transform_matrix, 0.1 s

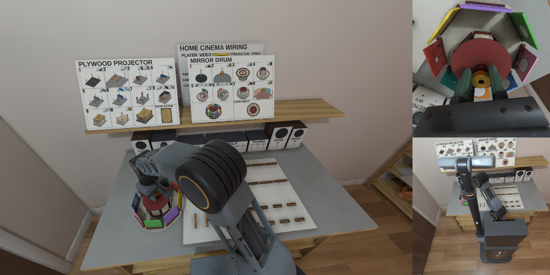R 402 334 151, 0 0 -100, -84 54 0, 29. Base. Head -6 39. Camera 25 159 740, 77 -8 -63, -10 -100 0
matrix: -0.538 -0.843 0.002 0.402 -0.843 0.538 0.000 0.334 -0.001 -0.002 -1.000 0.151; gripper: 0.029
base: 0.000 0.000 0.000
head: -0.100 0.682

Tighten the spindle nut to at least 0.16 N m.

matrix: -0.533 -0.846 0.002 0.402 -0.846 0.533 -0.001 0.333 0.000 -0.002 -1.000 0.152; gripper: 0.044
